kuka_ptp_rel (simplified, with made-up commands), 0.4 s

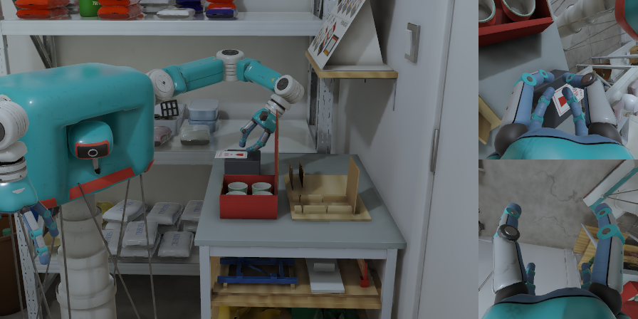R joints 50 87 -29 108 -83 103 125, 407 -437 174, 0 0 -100, 0 100 0, 126, tips 0 -73 123, 72 0 123, 0 72 123, -72 0 123. L joints 29 96 -31 106 -49 95 -96, 294 411 124, -40 -47 -79, -30 -74 60, 21, tips 0 17 123, 18 0 123, 0 -17 123, -18 0 123. Torso joints 354. Base. Camera 1211 -907 608, -55 77 -31, 81 58 0

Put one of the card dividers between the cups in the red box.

R: PTP_REL {A1 -0.13, A2 0.11, A3 0.06, A4 0.02, A5 0.05, A6 -0.10, A7 -0.08}
L: PTP_REL {A1 6.53, A2 -9.23, A3 -2.64, A4 -22.81, A5 -3.39, A6 3.77, A7 -0.61}
L: GRIP(21.4)
